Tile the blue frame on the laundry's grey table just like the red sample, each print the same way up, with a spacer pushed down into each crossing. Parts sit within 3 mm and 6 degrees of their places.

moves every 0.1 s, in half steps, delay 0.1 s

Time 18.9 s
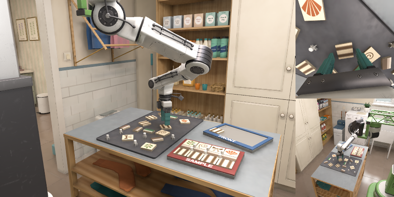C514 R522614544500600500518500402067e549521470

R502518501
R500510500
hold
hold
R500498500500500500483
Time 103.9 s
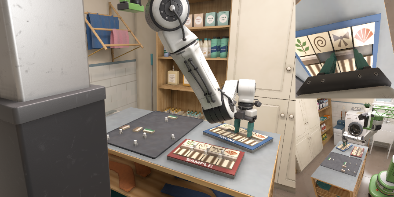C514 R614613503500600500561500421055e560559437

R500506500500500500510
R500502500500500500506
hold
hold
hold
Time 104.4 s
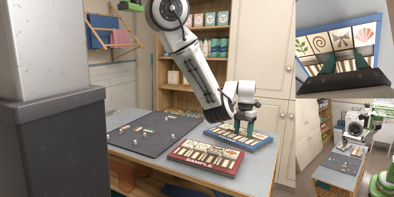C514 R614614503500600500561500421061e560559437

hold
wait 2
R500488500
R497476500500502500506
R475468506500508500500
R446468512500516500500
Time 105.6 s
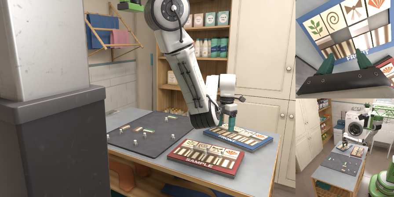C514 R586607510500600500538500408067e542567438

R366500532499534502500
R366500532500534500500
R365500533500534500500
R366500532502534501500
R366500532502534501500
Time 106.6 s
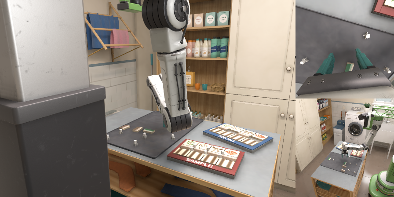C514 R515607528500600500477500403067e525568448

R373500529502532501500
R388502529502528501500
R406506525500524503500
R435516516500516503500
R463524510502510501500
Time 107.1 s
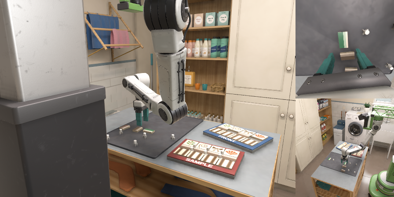C514 R486608535501600500453500412067e521564460

R485518506
hold
hold
hold
R500500500
hold
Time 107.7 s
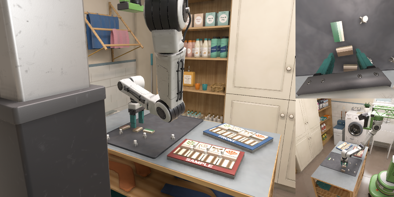C514 R483612536500600500451501413067e520564461

hold
R500514500
R500526500
R501528498499502502500
R501520498
R500510500500500500500
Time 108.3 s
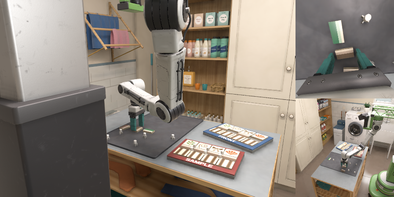C514 R483617536500600500450500414067e520565460

hold
hold
R500500500500500500483
hold
hold
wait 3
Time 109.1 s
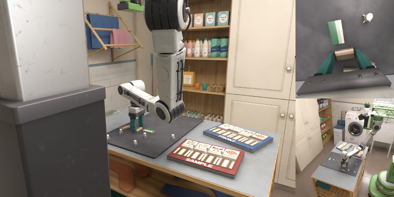C514 R483617536500600500450500413057e520565460

hold
hold
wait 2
R501480498
R504460498
R520450497500492500500
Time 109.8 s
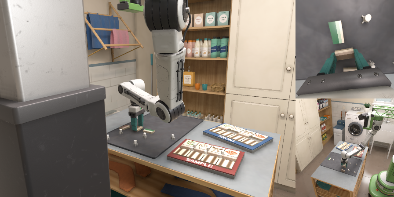C514 R483613536500600500450500413055e520564460

R540454493500484500500
R574468488500478500500
R603486483500472500500
R622496481498468499500
R626498479498466499500
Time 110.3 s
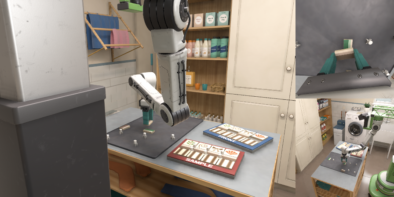C514 R504606532499600500470500405055e525567452

R628500479498464499500
R628500479501464498500e528506469
R628498479501466498500
R627500478498466499500
R626500479498464499500
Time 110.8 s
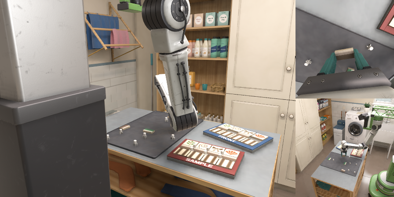C514 R538606526500600500502500400055e532568444

R628498479498464499500
R628498479500466500500
R627500481500466500500
R627500481501466498500
R627498478501466498500
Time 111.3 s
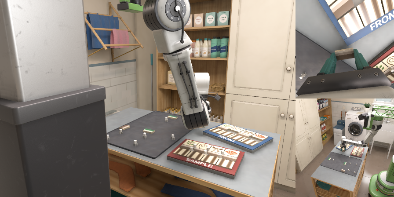C514 R572607521500600500533500406055e544565442

R621498479500466500500
R617498481500468500500e569468495
R603502483501472498500
R586506485501476498500
R557516491500484500500
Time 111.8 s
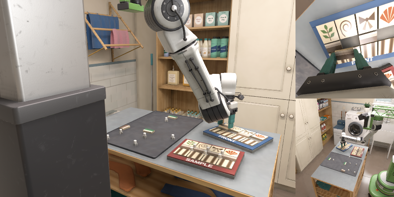C514 R600607515500600500558500418055e560558441

R535522494500492500500
R514516498
hold
hold
hold
hold
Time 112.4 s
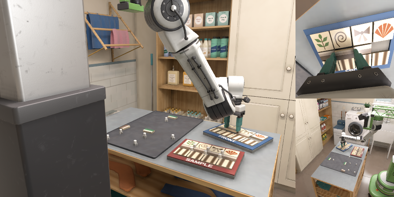C514 R605610515500600500560500420055e562557441

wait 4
R500502500
R500506500
R498508499
R498508499
R500508500
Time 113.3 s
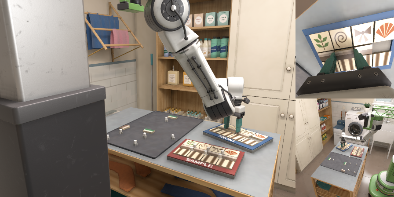C514 R605612515500600500560500420055e562557441

R500508500
R500506500500500500510
R500502500500500500506
hold
hold
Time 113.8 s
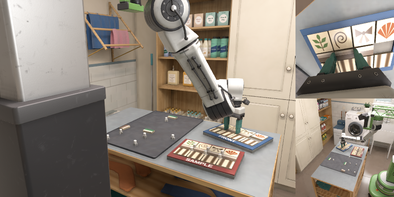C514 R605613515500600500561500420061e562557441

hold
hold
hold
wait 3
R498488499
R496476499500502500506
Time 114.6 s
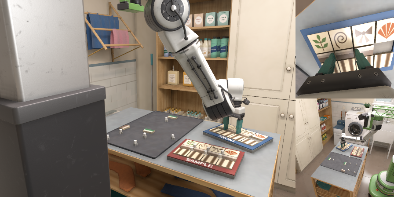C514 R605613515500600500561500420061e562557441

R475470504500508500500
R444474511500516500500
R411484518500524500500
R389492521500530500500
R376498525500534500500
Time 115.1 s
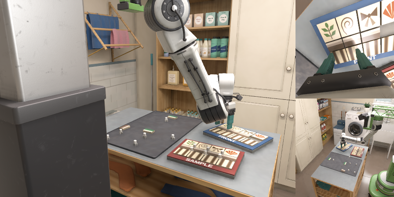C514 R588607518500600500546500411067e553562442

R371500525500536500500
R370500527498536499500
R368500526500534500500
R371500525500534500500
R371500525499536502500
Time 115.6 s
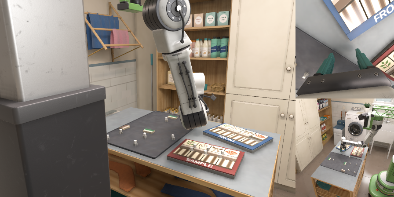C514 R554607526501600500516500401067e537567444

R370500527499536502500
R368500526502536501500
R369500524502536501500
R371500525500536500500
R371500525500536500500
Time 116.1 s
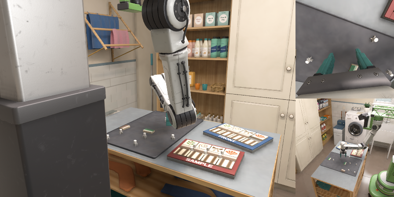C514 R519607533501600500483500402067e529567451

R370498527502536501500
R370498527500536503500e479482552
R370498527500536503500
R374500525500534500500
R379500524500532500500
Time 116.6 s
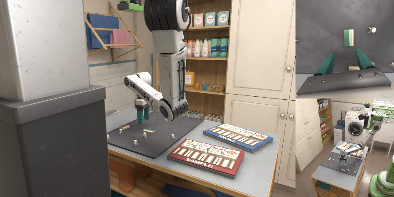C514 R485607540501600499452500412067e521562465

R395502523502530501500
R411506518502526501500
R440516513502516501500
R464524508500508503500
R486518505
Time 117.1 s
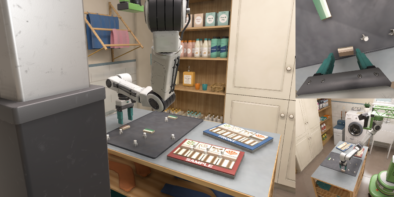C514 R465611545501600499436500423067e511557474

hold
hold
hold
hold
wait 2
R498514499501502498500
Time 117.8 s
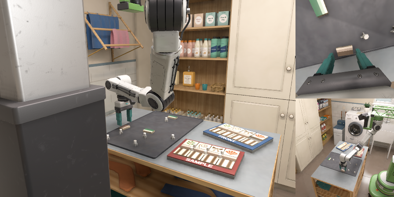C514 R464611545500600500436500423067e511557474

R500528497
R501528498
R501520498
R500510500
hold
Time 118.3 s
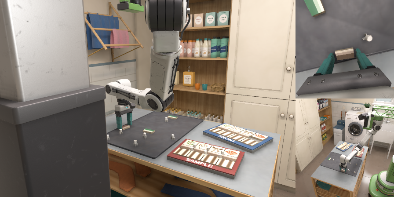C514 R464617545501600500436500424067e511557473

hold
R500498500500500500483
hold
hold
hold
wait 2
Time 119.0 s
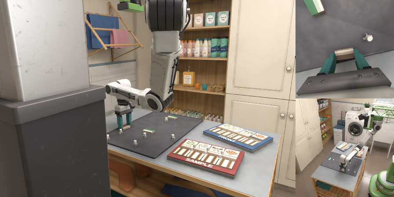C514 R464617545501600500436500424055e511557474

R500500497
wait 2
R500500500
hold
R500496500
R500480500
R503462500
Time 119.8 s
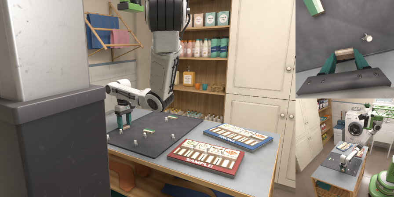C514 R464616544501600500436500424055e511557473

R519452494500494500500
R542454487500486500500
R575470477500480500500
R602486467500474500500
R617496461498472499500
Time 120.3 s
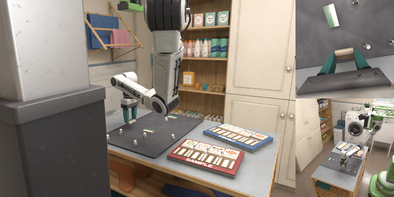C514 R479606540500600501447501415055e518562465

R623500460498470499500
R626502459498470499500e532524431
R626500459498470499500e524522435
R626500459498470499500e513518440
R626500459498470499500
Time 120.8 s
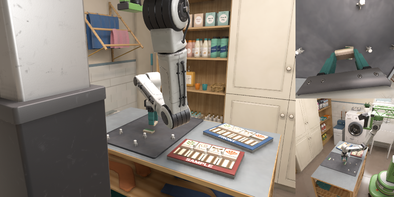C514 R511606529499600501472500404055e525569448

R627500458500470497500
R627502458500470497500
R626500459498470499500
R626500459498470499500
R626500459500470500500
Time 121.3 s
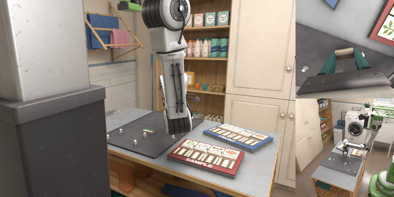C514 R544606518500600500499500400055e526571438

R626500459500470500500
R626500459500470497500
R626500459500470497500
R624498461500470500500
R624498461500470500500e562486494
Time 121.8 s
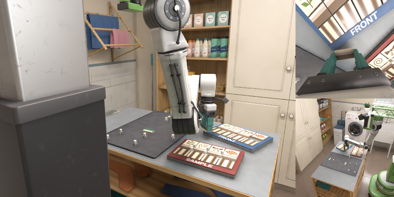C514 R577606507500600500526500403055e534569437

R626500459500470500500
R624500458500470500500
R619498462501470498500
R613498463501472498500
R602500467501476498500
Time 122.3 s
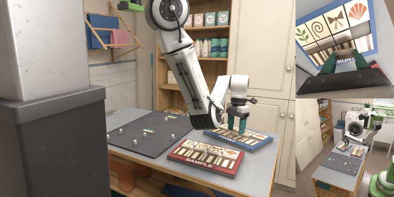C514 R609607496499600500551501414055e552563434

R586504472500480500500
R557514481500486500500
R534522488
R514516495500498497500
hold
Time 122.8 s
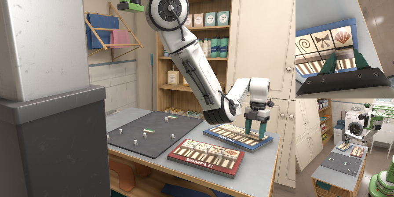C514 R623610491500600500560500420055e560559434

R500500500
hold
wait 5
R500500500
R499504502
R499508502
